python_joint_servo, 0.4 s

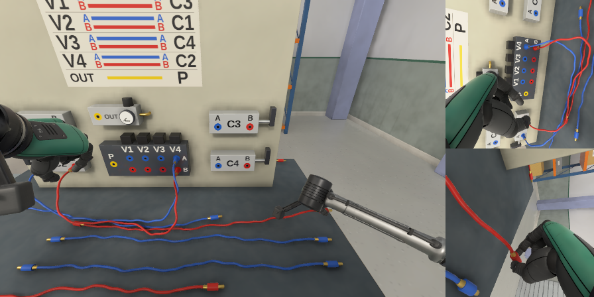R joints 61 49 -65 102 16 -87 35, 570 -310 62, 2 -62 -79, 100 1 2, 2, tips 14 36 124, 16 59 125, 6 45 62, -10 43 56, -22 42 51. L joints 53 72 -18 138 59 -94 3, 435 300 297, 32 52 -79, -86 51 -1, 10, tips 15 -29 125, 15 -65 125, 6 -44 74, -10 -40 66, -21 -39 59. Torso joints 269. Base. Head 0 22. Camera 139 1 502, 89 0 -46, 0 -100 0
right.servo_j([1.058, 0.859, -1.143, 1.772, 0.279, -1.522, 0.604])
right.gripper.move(0.002)
right.move_thumb(0.014, 0.036, 0.124)
right.move_index(0.016, 0.059, 0.125)
right.move_middle(0.006, 0.045, 0.062)
right.move_ring(-0.010, 0.043, 0.056)
right.move_little(-0.022, 0.042, 0.051)
left.servo_j([0.921, 1.264, -0.311, 2.403, 1.022, -1.639, 0.058])
left.gripper.move(0.010)
left.move_thumb(0.015, -0.029, 0.125)
left.move_index(0.015, -0.065, 0.125)
left.move_middle(0.006, -0.044, 0.074)
left.move_ring(-0.010, -0.040, 0.066)
left.move_little(-0.021, -0.039, 0.059)
torso.move(0.269)
base.move(0.000, 0.000, 0.000)
head.move(0.002, 0.383)

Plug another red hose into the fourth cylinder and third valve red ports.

right.servo_j([1.060, 1.024, -1.086, 1.826, 0.336, -1.475, 0.507])
right.gripper.move(0.000)
right.move_thumb(0.017, 0.053, 0.118)
right.move_index(0.018, 0.042, 0.118)
right.move_ring(-0.010, 0.042, 0.056)
right.move_little(-0.021, 0.041, 0.051)
left.servo_j([1.096, 1.009, -0.556, 2.381, 0.795, -1.867, 0.176])
